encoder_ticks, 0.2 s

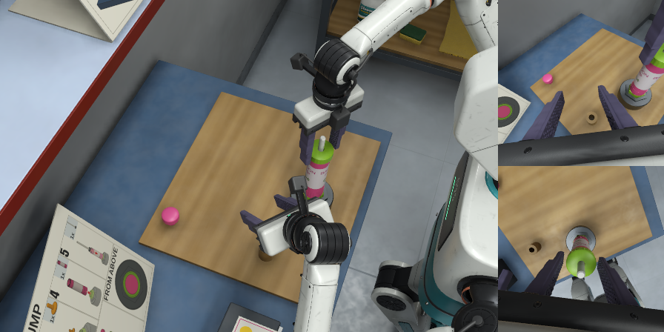R joints 138 18 -117 96 -45 80 98, 410 -62 235, 0 0 -100, -58 -81 0, 63. L joints 57 39 -29 130 -113 96 26, 470 109 227, 54 -45 -71, -64 -77 0, 64. Torso joints 293. Base. Camera 302 650 1239, 19 -52 -84, -93 -36 1
3613,2248,712,3135,1532,2956,3162,63,2697,2493,1716,3523,763,3139,2344,64,293,0,0,2048

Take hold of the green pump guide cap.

3567,2267,771,3135,1483,2992,2913,63,2697,2493,1716,3523,762,3139,2344,64,293,0,0,2048
